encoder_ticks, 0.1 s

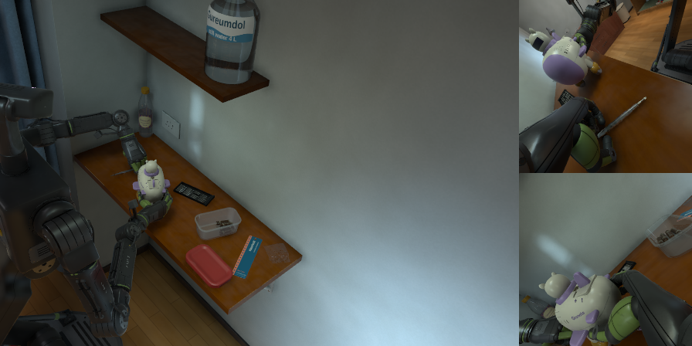R joints 5 21 -42 116 -31 -30 135, 460 18 80, 46 88 -11, 89 -46 -3, 73, tips 16 3 125, 21 92 126, 4 90 125, -12 85 121, -28 104 102. L joints 53 40 -48 65 95 -82 -91, 532 249 -4, 14 -3 -99, 19 98 -1, 10, tips 17 -29 106, 18 -65 107, 6 -43 74, -10 -40 66, -21 -39 60. Torso joints 400. Base. Camera -286 -1063 1271, 61 49 -62, 71 -69 14
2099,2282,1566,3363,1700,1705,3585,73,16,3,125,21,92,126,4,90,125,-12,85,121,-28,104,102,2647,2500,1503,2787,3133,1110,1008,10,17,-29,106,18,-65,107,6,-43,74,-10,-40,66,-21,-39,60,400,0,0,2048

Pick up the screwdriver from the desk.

2099,2281,1567,3361,1700,1707,3587,58,19,57,112,20,55,121,5,70,123,-12,85,121,-28,105,101,2647,2499,1503,2785,3132,1109,1008,11,18,-29,107,18,-66,108,6,-43,74,-10,-41,66,-21,-39,59,400,0,0,2048
